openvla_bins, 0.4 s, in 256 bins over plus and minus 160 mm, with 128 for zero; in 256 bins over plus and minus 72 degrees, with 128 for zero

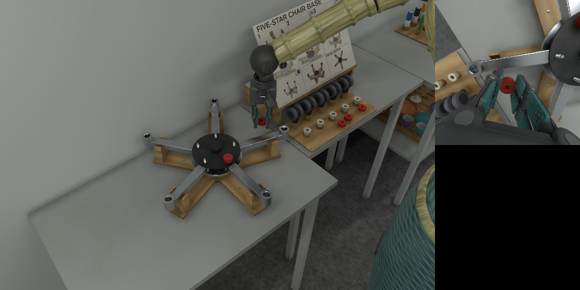R 147 -84 1343, 4 71 71, -99 -4 10, 25. Camera 1033, -4 -70 -71

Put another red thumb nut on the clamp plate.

80 137 122 126 81 82 37
